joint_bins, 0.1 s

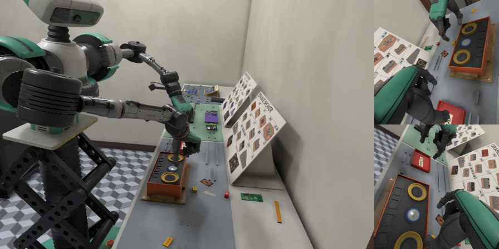R joints 100 39 -112 102 102 -35 -18, 464 -16 909, 0 0 -100, 28 96 0, 42, tips 15 8 120, 15 87 122, 6 43 74, -10 40 66, -22 39 60. L joints 107 84 -117 131 74 -41 11, 404 212 930, 0 0 -100, -77 64 0, 41, tips 15 -9 125, 15 -85 126, 6 -43 74, -10 -40 66, -21 -39 60. Torso joints 278. Base. Camera 598 -772 1347, -15 92 -37, 98 18 5

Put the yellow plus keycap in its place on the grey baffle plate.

120 124 138 112 143 112 95 76 128 129 128 128 126 128 128 128 128 128 128 128 128 128 128 128 128 128 128 128 128 128 107 128 128 128 128 128 128 128 128 128 128 128 128 128 128 128 128 128 128 128
